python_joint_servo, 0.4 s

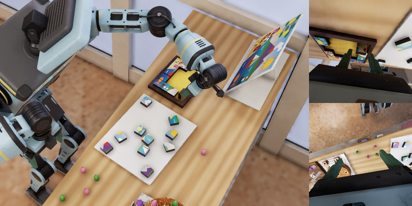R joints 153 58 -92 127 -59 101 -109, 357 -244 224, 0 0 -100, 0 100 0, 110. L joints 129 36 -110 58 -68 110 15, 550 360 69, -48 3 -88, -8 -100 1, 49. Torso joints 379. Base. Camera 1023 -700 1579, -29 50 -81, 82 57 5
right.servo_j([2.667, 1.015, -1.600, 2.215, -1.034, 1.754, -1.896])
right.gripper.move(0.110)
left.servo_j([2.247, 0.634, -1.928, 1.011, -1.182, 1.912, 0.267])
left.gripper.move(0.049)
torso.move(0.379)
base.move(0.000, 0.000, 0.000)

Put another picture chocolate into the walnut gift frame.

right.servo_j([2.666, 1.015, -1.600, 2.216, -1.034, 1.753, -1.895])
left.servo_j([2.202, 0.501, -1.997, 0.775, -1.127, 2.006, 0.172])
